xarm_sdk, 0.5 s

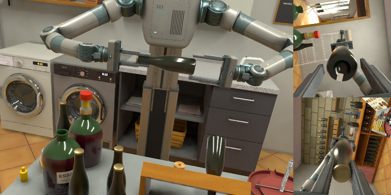R 480 -76 480, 0 100 -1, 0 -1 -100, 34. L 484 123 473, 0 -100 3, 1 3 100, 85. Base. Camera 1573 -9 744, -93 -4 -37, -8 99 9
right.set_servo_cartesian([480.4, -75.5, 479.6, -90.8, 0.2, 0.1])
right.set_gripper_position(224)
left.set_servo_cartesian([484.2, 123.0, 473.4, 88.3, 0.3, -0.2])
left.set_gripper_position(562)
base.move(0.0, 0.0, 0.0)

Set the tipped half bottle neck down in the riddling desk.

right.set_servo_cartesian([479.6, -75.0, 484.0, -87.6, 0.1, 0.2])
right.set_gripper_position(0)
left.set_servo_cartesian([483.3, 50.2, 475.5, 88.3, 0.3, -0.1])
